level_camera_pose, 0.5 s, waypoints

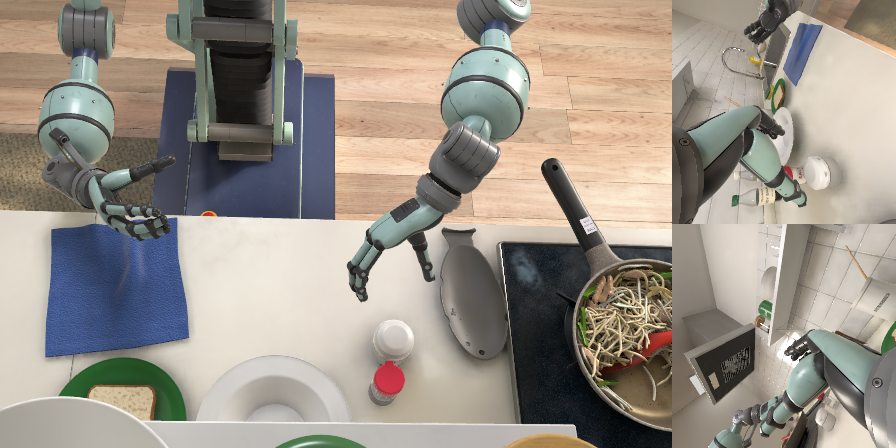R -184 919 499, 93 -36 11, -2 -32 -95, 96, tips 15 -12 123, 21 106 124, 4 106 125, -12 107 122. L 157 969 386, 11 80 -59, 98 1 20, 91, tips 15 7 125, 20 -98 126, 4 -100 125, -13 -101 122. Camera 1112, 7 90 44, 100 -7 0
R454730375593464511498468405096t500500500i500500500m500500500r500500500 L539742346511580441598501520091t500500500i500500500m500500500r500500500

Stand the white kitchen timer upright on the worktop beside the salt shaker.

R454730375592464511498468405096i500501500 L539742347512580441598501521090i500498499
